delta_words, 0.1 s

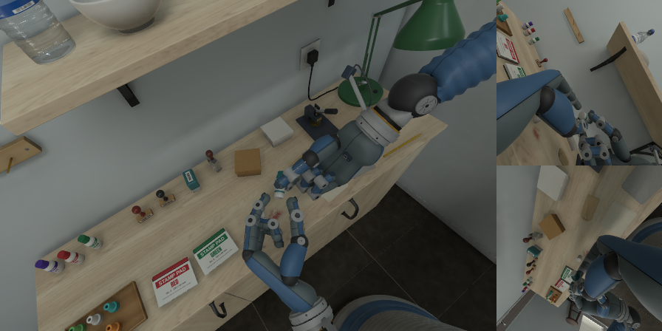R 16 503 266, -88 12 -46, 4 98 17, 6, tips 27 52 198, 29 95 200, 11 72 101, -19 69 90. L -3 514 217, 20 -18 96, 98 0 -21, 19, tips 27 -43 198, 28 -106 200, 11 -70 119, -19 -65 106. Camera 1485, -12 83 54, 99 14 0

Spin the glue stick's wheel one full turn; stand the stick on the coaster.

R right 0 tipaway 0 close 6t502521494i503479493m500500500r500500500 L right 3 up 2 away 11 tipaway 0 close 1t500498500i500501500m500500500r500500500
